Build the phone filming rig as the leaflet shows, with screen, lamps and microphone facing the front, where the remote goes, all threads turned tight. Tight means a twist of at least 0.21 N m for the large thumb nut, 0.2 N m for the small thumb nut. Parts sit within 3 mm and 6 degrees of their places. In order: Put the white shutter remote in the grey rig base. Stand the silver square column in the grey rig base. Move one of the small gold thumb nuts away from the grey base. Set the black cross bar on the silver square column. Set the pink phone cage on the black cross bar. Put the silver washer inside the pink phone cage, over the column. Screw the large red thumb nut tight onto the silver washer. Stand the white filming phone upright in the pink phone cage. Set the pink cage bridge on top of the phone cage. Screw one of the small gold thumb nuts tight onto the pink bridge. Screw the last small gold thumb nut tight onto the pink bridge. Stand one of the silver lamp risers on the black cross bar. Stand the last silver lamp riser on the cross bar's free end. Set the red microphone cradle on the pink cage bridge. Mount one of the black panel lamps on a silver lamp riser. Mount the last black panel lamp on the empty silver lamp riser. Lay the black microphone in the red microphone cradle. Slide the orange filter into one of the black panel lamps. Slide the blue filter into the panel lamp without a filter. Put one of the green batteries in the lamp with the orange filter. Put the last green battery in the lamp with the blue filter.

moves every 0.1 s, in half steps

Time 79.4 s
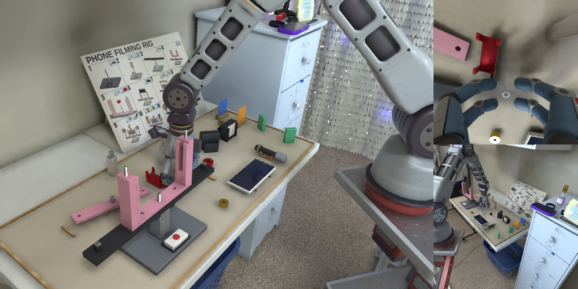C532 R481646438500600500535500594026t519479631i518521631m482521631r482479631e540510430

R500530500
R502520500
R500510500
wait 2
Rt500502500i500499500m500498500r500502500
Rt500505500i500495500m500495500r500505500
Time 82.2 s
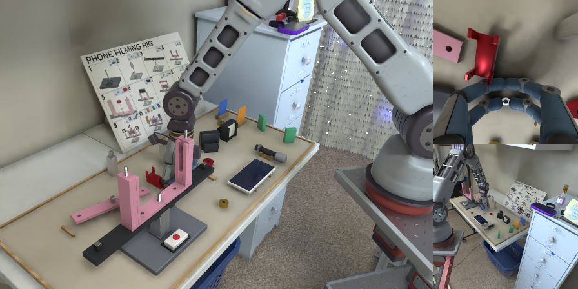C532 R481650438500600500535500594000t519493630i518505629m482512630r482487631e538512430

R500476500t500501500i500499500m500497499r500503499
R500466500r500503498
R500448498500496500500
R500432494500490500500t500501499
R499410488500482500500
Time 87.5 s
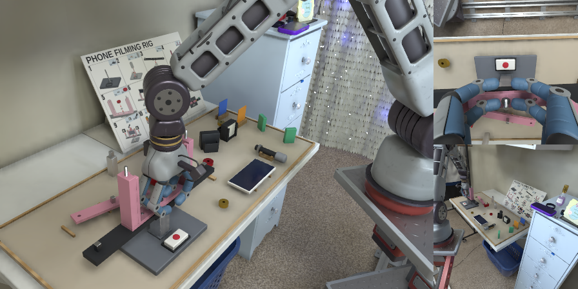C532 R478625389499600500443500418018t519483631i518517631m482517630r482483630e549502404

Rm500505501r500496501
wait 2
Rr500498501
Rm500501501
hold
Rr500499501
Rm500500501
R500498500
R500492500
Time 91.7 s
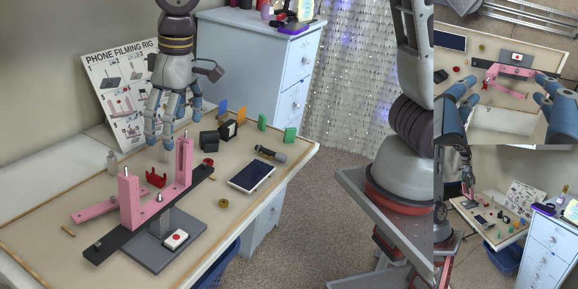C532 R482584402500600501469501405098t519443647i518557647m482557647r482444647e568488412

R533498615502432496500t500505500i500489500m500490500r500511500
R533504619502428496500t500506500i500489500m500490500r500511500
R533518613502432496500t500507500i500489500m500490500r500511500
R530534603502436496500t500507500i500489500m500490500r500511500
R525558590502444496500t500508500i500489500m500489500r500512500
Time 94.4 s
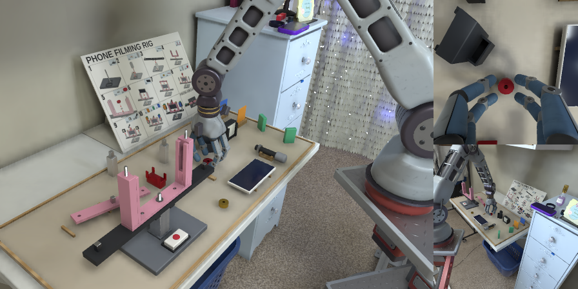C532 R499644463505600507581500442030t519477647i518523647m482523647r482477647e548504442

R500516500
hold
hold
R500502500
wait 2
Rt500504500i500496500m500496500r500503500
Rt500508500i500493500m500493500r500507500
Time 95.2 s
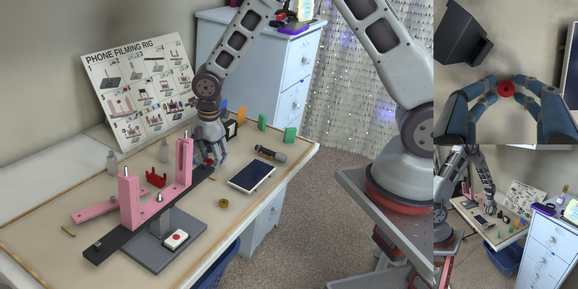C532 R499646463505600507581500442029t519478647i518522647m482523647r482477647e547505442

Ri500490500m500489500r500510500
Rt500506500i500495500m500492500r500505500
Rt500505500i500495500r500505500
Ri500497500m500491499r500504500
Rr500503500
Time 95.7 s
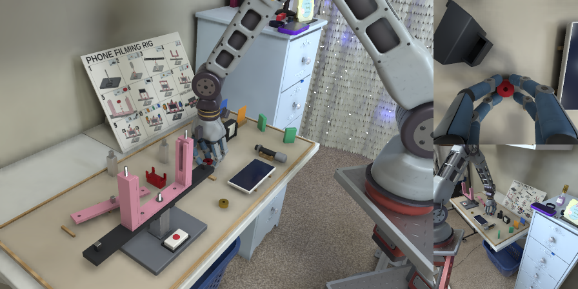C532 R499646463505600507582500442010t519487647i518514647m482521648r482486647e547505442

Rr500501500
Rt500504498i500495498m500491497r500504498
Rt500507497i500490496m500486495r500510496
Rt500508497i500488495m500486494r500511496
Rt500504499i500492497m500494498r500506498
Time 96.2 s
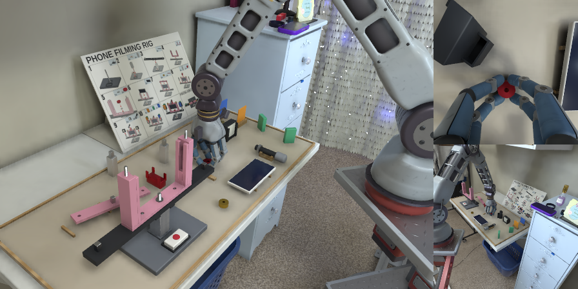C532 R499646463505600507581500442004t519491646i518511646m482514646r482490645e547506442

Ri500494498m500495498r500505498
R500500500t499500500i500498499m500498499r500503499
Rr500503499
Rt499499500i500499500m500499500r500501500
R500494500t499498500i500501500m500501500
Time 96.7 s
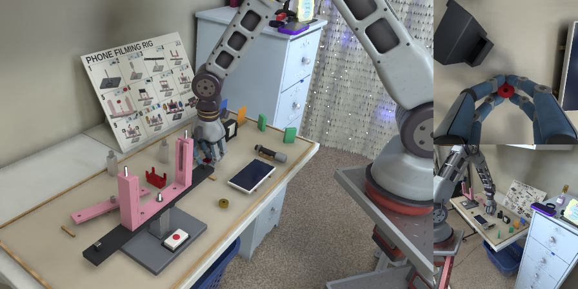C532 R499646463505600507581501442001t519492646i518509645m482513646r482490646e547506442

R500484500
R496464494r500501499
R493444483500496500500t500501500i500497499m500497499r500504498
R487424465500492500500t500502500i500495499m500495499r500505498
R482412448500488500500t499503499i500494498m500494498r500507497
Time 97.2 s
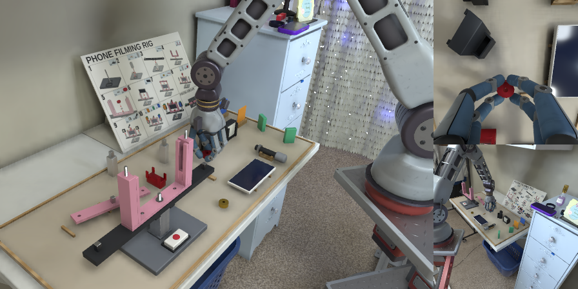C532 R498635460504600507583501444002t519491646i518509645m482513646r482489646e553500438

R477406434500486500500t499503499r500506498
R472404426498484500500t499502499i500497499m500497499r500505498
R470404419498484500500t499501500m500498499r500504499
R472404420498482500500i500498499r500503499
R472404420498482500500t499500500m500499500
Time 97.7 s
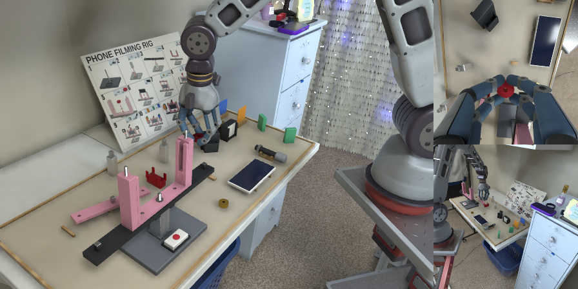C532 R491611441503600508590501456002t519491646i518509646m482513645r482490646e563491427

R470404419498482500500i500499500r500502499
R470406419498484500500i500499500m500500501r500501500
R470410419498482500500t500499500i500501500
R469424413498482500500
R467442405500480500500m500500499r500500499
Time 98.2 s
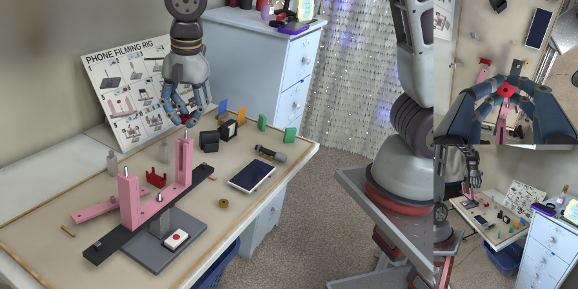C532 R485590423502600507595501469003t519491646i518510646m482514647r482489646e569487418

R466480401500480500500
R465516403500478500500t499500500i500499500r500502499
R470558417498482500500t499502499i500496498m500496498r500505498
R477584432498486500500t499504499i500493498m500493498r500508498
R482602450498490500500t500504498i500493497r500508497
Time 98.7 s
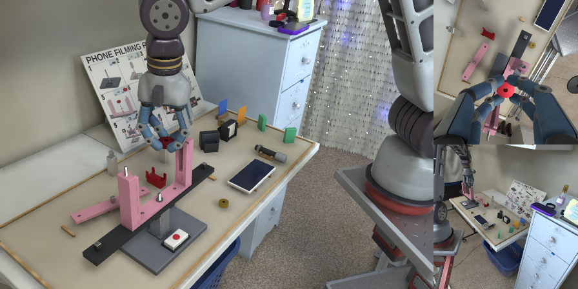C532 R476594398501600507599500486002t519491646i518509645m482513645r482490646e560493409

R487600461500492502500t500504498m500494498
R492582475500494502500t500503499i500494498r500506498
R495560484t499501500i500496499m500497499r500504499
R496534494498498500500m500498500
R500516498t499500500i500497499m500499500r500503499
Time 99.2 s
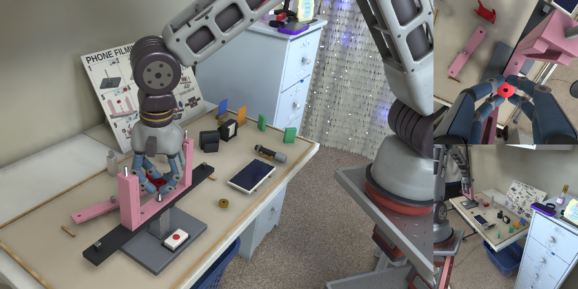C532 R474613392500600507600500491001t519492646i518509646m482511645r482491646e552500405

R500504500i500498499m500500501r500502499
Rt499499500i500499500m500501500r500501500
Ri500499500m500501500
Ri500501500m500501500r500500499
Rt500499501m500502501r500499500
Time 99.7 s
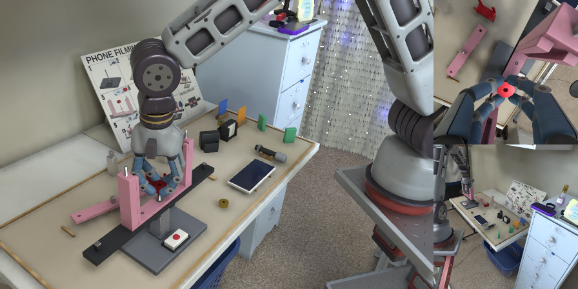C532 R474614392500600507600500491002t519491646i518509646m482512645r482491646e551500405

R500502500500494500500
R500502500498484500500t499500500i500499500m500499500r500502500
R500506500498474500500t499502500m500499500
R500512502496472500500t499501500r500502500
R500518500498478500500i500499500m500500499
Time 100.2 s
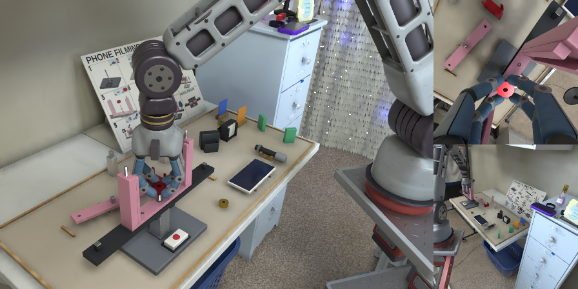C532 R474615392499600505600500506004t519491646i518510646m482513646r482490647e551500405

R500518500r500501500
R502518500t500499500i500500499
R500514502i500500499m500500501r500500499
R500508500t500499500
Ri500500501
